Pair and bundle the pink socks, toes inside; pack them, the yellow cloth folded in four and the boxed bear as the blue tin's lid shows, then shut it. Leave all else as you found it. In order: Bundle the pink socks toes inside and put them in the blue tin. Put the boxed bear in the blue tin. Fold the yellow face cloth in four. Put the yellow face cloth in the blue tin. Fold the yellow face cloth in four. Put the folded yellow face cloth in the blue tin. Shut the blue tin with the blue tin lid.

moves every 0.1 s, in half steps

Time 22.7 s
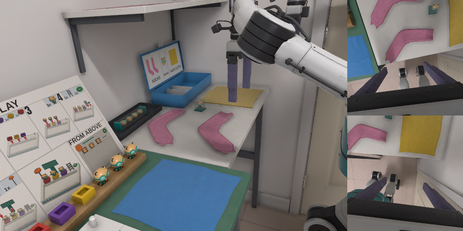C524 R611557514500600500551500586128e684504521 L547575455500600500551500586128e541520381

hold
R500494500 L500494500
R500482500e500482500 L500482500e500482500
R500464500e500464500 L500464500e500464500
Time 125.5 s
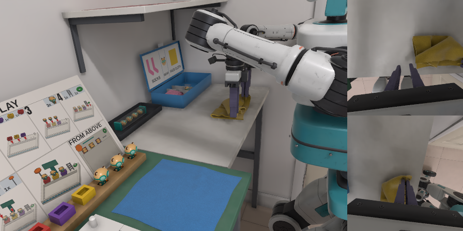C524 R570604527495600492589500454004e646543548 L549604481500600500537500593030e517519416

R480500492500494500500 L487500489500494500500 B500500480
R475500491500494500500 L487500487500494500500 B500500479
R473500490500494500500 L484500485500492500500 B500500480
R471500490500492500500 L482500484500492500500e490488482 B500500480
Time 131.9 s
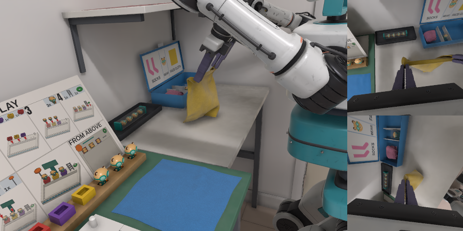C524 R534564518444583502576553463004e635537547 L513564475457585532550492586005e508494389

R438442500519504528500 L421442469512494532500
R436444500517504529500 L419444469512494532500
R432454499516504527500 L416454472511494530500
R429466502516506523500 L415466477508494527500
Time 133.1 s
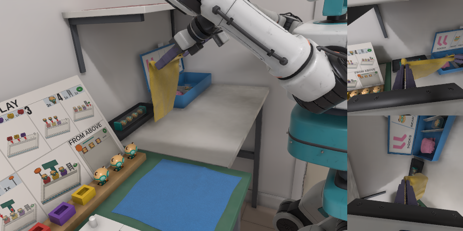C524 R504549512419557514552581474004e616536544 L482550469432559544552495585004e506494369

hold
hold
hold
hold
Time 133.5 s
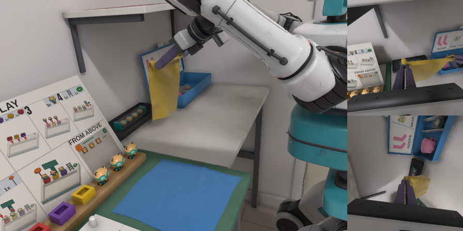C524 R504549512419557514552581474004e616536544 L482550469432559544552495585004e506494369

hold
hold
hold
hold
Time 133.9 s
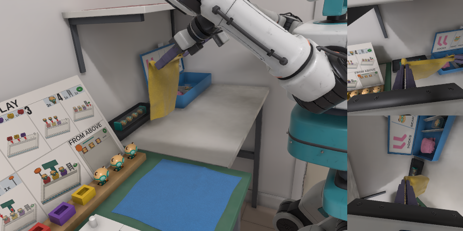C524 R504549512419557514552581474004e616536544 L482550469432559544552495585004e506494369

hold
hold
hold
hold
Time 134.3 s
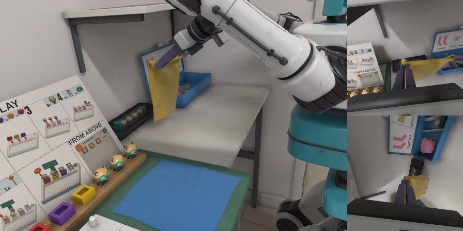C524 R504549512419557514552581474004e616536544 L482550469432559544552495585004e506494369

hold
hold
hold
hold
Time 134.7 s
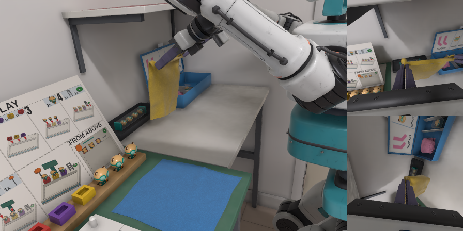C524 R504549512419557514552581474004e616536544 L482550469432559544552495585004e506494369

hold
hold
hold
hold
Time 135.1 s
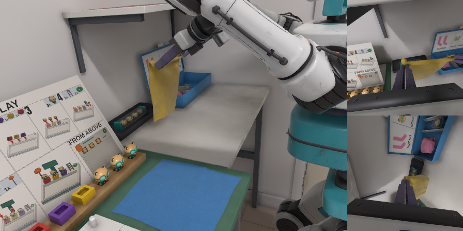C524 R504549512419557514552581474004e616536544 L482550469432559544552495585004e506494369

hold
hold
hold
hold
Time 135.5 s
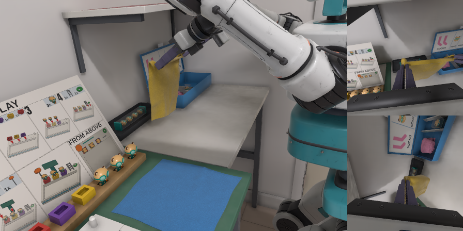C524 R504549512419557514552581474004e616536544 L482550469432559544552495585004e506494369

hold
hold
hold
hold
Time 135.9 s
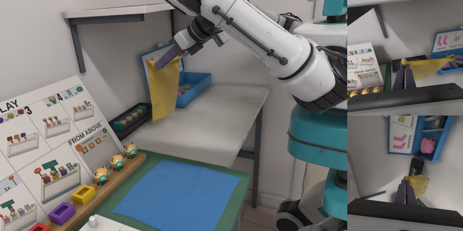C524 R504549512419557514552581474004e616536544 L482550469432559544552495585004e506494369

hold
hold
hold
hold
